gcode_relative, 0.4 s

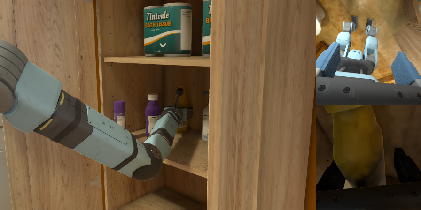R 806 -699 96, 95 -31 -5, -31 -95 0, 86. L 431 -47 310, 0 0 -100, 0 -100 0, 94. Camera -511 -592 378, 98 0 -19, -1 -100 -1

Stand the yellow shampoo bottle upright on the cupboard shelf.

T1 G91 G1 X1.1 Y-0.1 Z-0.2 A0.0 B0.0 C0.3 S46.0
